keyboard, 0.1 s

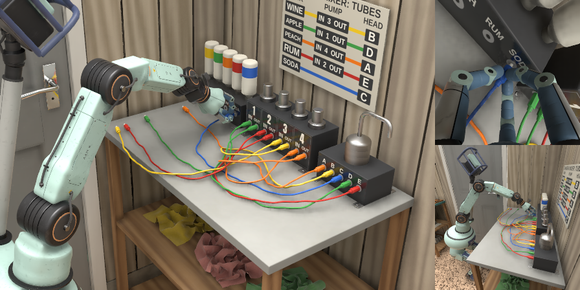R 51 918 1911, 56 65 51, 78 -22 -58, 7, tips 0 -15 145, 5 3 143, -12 7 146. Base. Camera 975, 1 48 88, 100 -1 0

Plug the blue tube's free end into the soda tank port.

> w1 k3 l2 x7
